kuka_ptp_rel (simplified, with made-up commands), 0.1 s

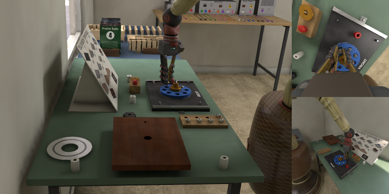R joints 23 21 29 88 0 41 19, 574 -231 69, 1 0 -100, -68 -74 0, 17. Torso joints 181. Base. Camera 302 1187 577, 23 -89 -38, -96 -27 4

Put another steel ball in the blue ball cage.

PTP_REL {A1 -0.02, A2 0.27, A3 0.21, A4 -0.04, A5 0.00, A6 -0.44, A7 0.02}
GRIP(8.9)
